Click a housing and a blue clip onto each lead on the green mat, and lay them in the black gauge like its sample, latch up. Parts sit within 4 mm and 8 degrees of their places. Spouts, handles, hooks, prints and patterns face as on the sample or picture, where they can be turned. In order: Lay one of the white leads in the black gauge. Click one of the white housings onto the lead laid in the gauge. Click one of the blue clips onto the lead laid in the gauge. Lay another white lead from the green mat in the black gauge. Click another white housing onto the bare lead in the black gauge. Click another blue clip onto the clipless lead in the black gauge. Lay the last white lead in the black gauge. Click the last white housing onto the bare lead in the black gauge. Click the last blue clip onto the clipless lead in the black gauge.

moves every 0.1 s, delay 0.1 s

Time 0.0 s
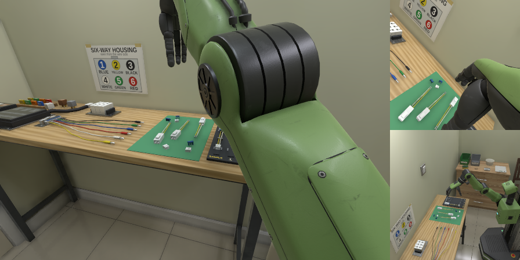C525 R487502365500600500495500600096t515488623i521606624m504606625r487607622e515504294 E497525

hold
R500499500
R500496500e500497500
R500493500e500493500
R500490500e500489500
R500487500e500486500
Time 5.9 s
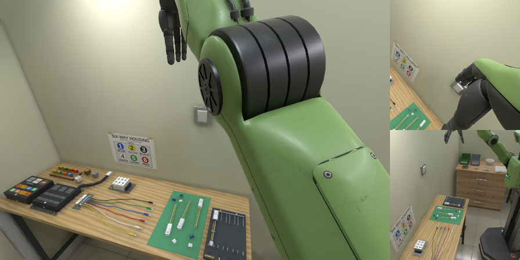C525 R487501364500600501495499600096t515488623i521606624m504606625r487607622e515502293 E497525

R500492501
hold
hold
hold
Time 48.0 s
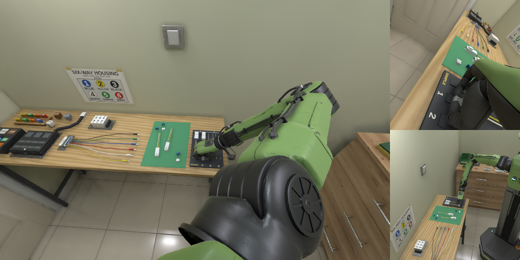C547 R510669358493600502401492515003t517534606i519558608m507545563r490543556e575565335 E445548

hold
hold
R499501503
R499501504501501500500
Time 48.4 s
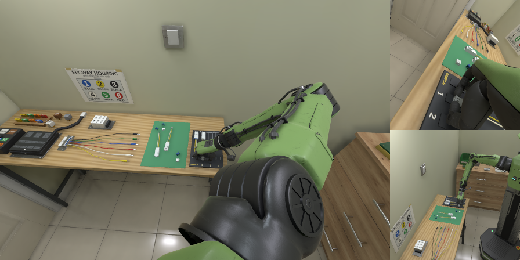C547 R509670358492600503401492515003t517534606i519558608m507545563r490543556e575566335 E445548

R499501505
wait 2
Rt500505498i501495497
Rt500502499i500498499
Rt500499500i500501500
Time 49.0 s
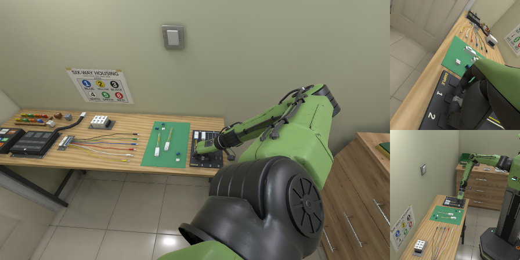C547 R509669359491600504402491515003t518533606i519557608m507545563r490543556e575566334 E445548

Rt500497500i500503500
Rt500496501i499504500
Rt500497501i499505501
Rt500498500i499506502
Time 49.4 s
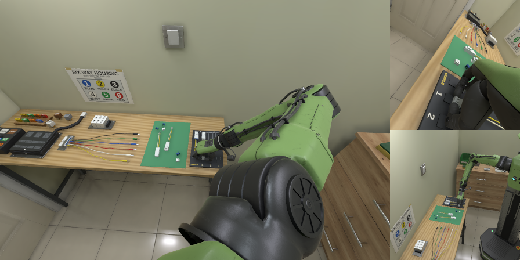C547 R509670359491600504402491515006t518530606i520556606m507545563r490543556e575566334 E445548

Ri498507503
Rt499499500i498508503
Ri498509503
Ri498510503
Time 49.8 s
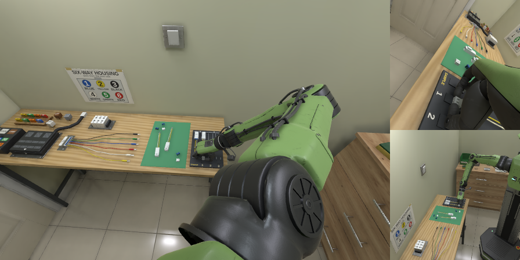C547 R509670359491600504402491515006t518529605i519557606m507545563r490543556e575566334 E445548

Ri498511504
Ri497511504
Rt500498501i497512504
Ri497513504
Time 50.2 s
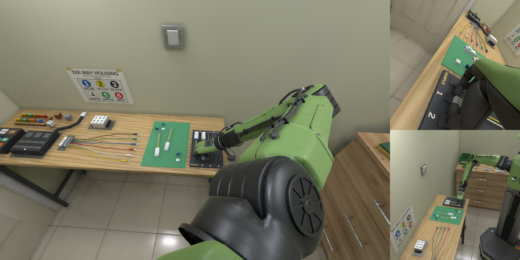C547 R509670359492600504402491515007t517530605i519558606m507545563r490543556e575566334 E445548

R499500503
R499499500497499499500i497513504
R498497495494497498500t500498501i497514504
R496497493t500499501
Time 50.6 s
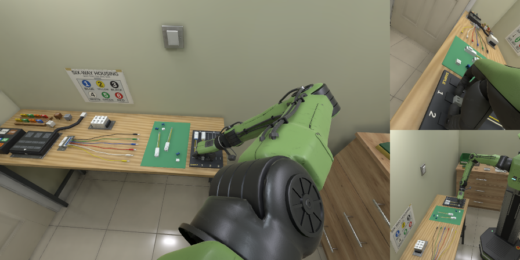C548 R510669357492600500401492513013t517528606i517567609m507545563r490543556e574565335 E445548

R496498494497499499500t500502500i499505501m500500501r500499501
Ri501494498m500499505r500498505
R500499498i501492498m500498507r500499505
R500500499t500501500i501493498m500498508r500499505
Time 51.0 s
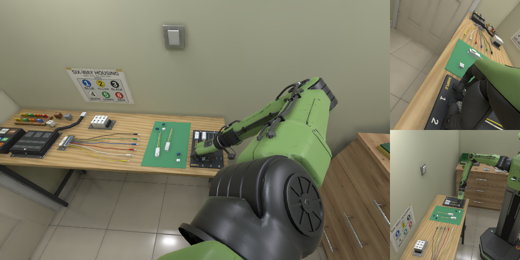C548 R509669355493600498401493512010t517530606i517567609m507544567r490542560e573563336 E445548

Rm500500506r500499505
Ri501495499m500500504r500499505
Rt500502500i501495500r500499503
Rt500503500i501495500
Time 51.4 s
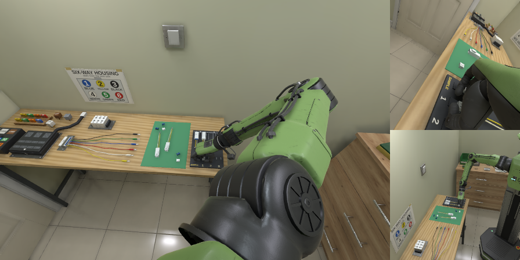C548 R509669355493600498401493512006t517531606i518561608m507543573r490540566e573563336 E445548

Rt500503500i500495500
Rt500503500i500495500
Rt500503500i500495500
Rt500503500i501495500
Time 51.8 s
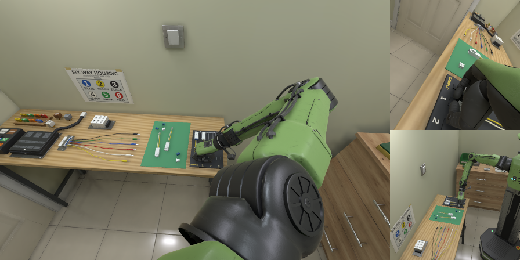C548 R509669355493600498401493512000t517535607i519555608m507543574r490540566e573563336 E445548

Rt500503500
Rt500503500
Rt500503500
Rt500504500
